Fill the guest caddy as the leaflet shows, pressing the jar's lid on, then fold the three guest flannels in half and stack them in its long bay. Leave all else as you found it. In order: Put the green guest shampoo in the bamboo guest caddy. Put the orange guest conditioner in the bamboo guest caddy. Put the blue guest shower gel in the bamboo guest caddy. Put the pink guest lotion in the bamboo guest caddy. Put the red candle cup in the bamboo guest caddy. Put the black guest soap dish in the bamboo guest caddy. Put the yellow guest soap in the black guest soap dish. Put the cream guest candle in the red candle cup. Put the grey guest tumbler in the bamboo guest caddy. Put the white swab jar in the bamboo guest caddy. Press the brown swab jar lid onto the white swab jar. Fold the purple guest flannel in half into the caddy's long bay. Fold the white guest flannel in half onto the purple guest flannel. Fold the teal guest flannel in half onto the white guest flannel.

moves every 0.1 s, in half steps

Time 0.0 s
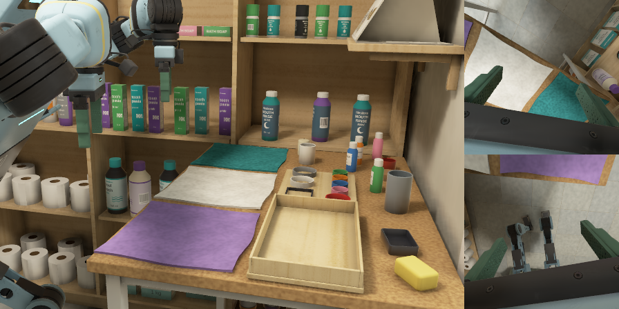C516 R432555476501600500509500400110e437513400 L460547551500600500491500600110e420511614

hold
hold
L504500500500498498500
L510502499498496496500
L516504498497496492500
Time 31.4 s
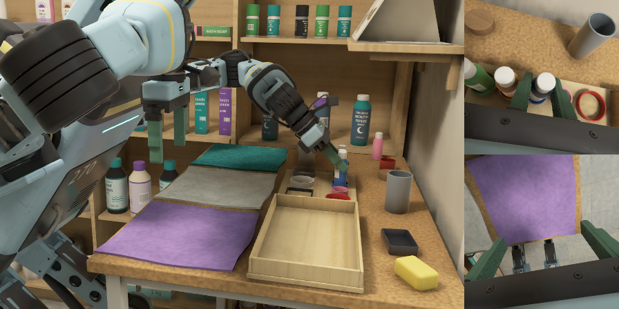C516 R474555454501600500479500402110e455514380 L572583521569570484478500403028e505531600

L500512500
L500512500
L500510500
L500508500
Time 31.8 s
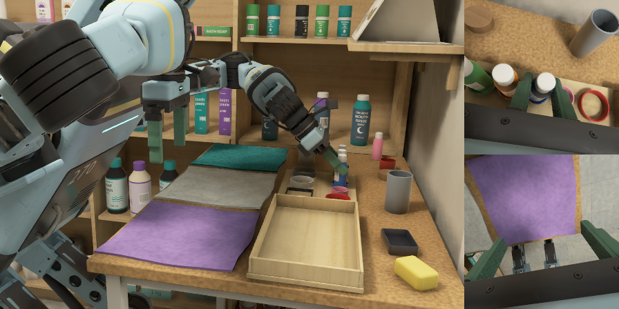C516 R473555454501600500479500402110e455514380 L572585521570570484478500403028e505532600

L500500500
hold
hold
hold
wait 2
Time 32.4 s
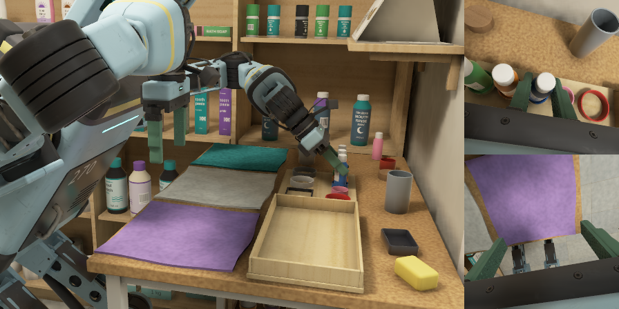C516 R474555454501600500479500402110e455514380 L572585521569570484478500403028e505532600

L500500500500500500510
L500500500500500500506
hold
hold
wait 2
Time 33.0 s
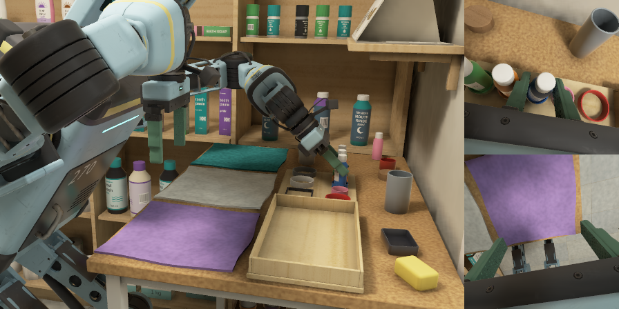C516 R474555454501600500479500402110e455514380 L572585521569570484478500403034e505532600

L488488503
L476474506
L463456510
L455444518501498502503
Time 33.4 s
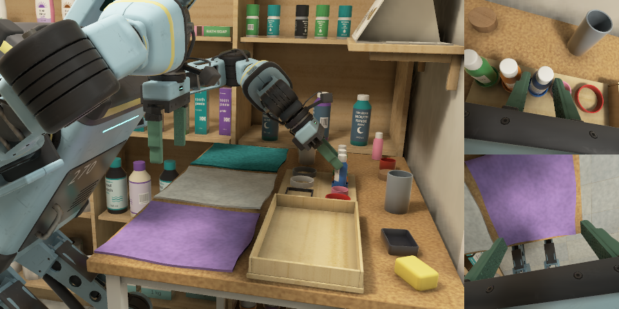C516 R474555454501600500479500402110e455514379 L567580522569570484478500403034e503530603

L464442542501494502500
L485454568500488500505e462480548
L512472585500484500500
L529486590501482502503
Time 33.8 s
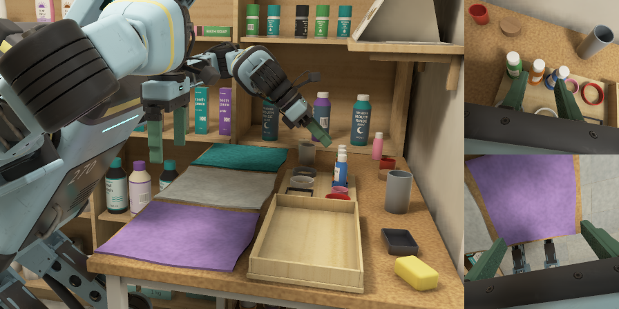C516 R473555454501600500479500402110e455513379 L563569535570570489485500401040e496527612

L537496593499482503500
L539496592500482500503
L541496591500482500500e474506529
L546498587500484500500
